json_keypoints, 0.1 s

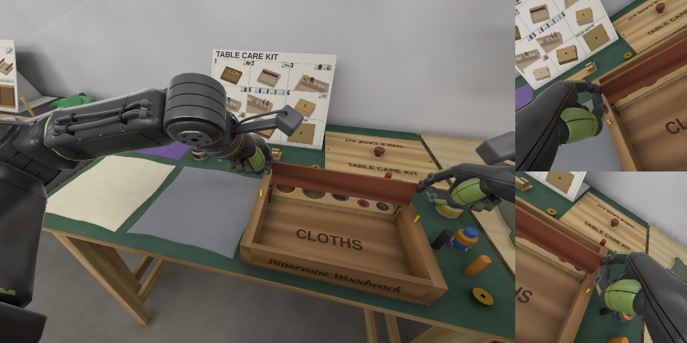R 422 -232 114, 0 17 -99, 100 -2 0, 0, tips 32 78 94, 28 109 121, 5 40 64, -10 38 59, -22 38 54. L 425 91 120, 0 -17 -99, -100 0 0, 0, tips 33 -78 95, 28 -109 121, 6 -40 64, -10 -38 59, -22 -38 54. Base. Camera 105 19 414, 76 18 -63, 22 -97 0
{"right": {"points": [422.3, -251.6, 232.4, 412.2, -231.4, 114.2, 432.2, -231.8, 114.1], "thumb": [32.4, 77.8, 94.4], "index": [28.3, 109.0, 121.1], "middle": [5.4, 40.2, 63.9], "ring": [-9.7, 38.1, 58.7], "little": [-22.1, 37.6, 54.5]}, "left": {"points": [425.6, 112.0, 238.6, 415.1, 91.5, 120.4, 435.1, 91.5, 120.3], "thumb": [32.8, -78.0, 94.5], "index": [28.3, -109.5, 120.9], "middle": [5.6, -39.8, 63.9], "ring": [-9.6, -37.8, 59.1], "little": [-22.0, -37.6, 54.5]}, "base": [0.0, 0.0, 0.000]}

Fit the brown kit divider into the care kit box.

{"right": {"points": [424.2, -247.9, 232.3, 414.0, -227.9, 114.1, 434.0, -227.9, 114.0], "thumb": [32.8, 78.7, 95.0], "index": [34.3, 109.0, 121.1], "middle": [5.3, 40.6, 63.7], "ring": [-9.7, 38.1, 58.6], "little": [-21.9, 37.7, 54.5]}, "left": {"points": [427.8, 110.9, 235.7, 417.0, 90.1, 117.5, 437.0, 89.8, 117.5], "thumb": [32.7, -78.4, 94.9], "index": [34.3, -108.5, 121.9], "middle": [5.6, -39.9, 63.8], "ring": [-9.6, -37.8, 59.0], "little": [-21.9, -37.7, 54.5]}, "base": [-0.2, 0.0, 0.000]}
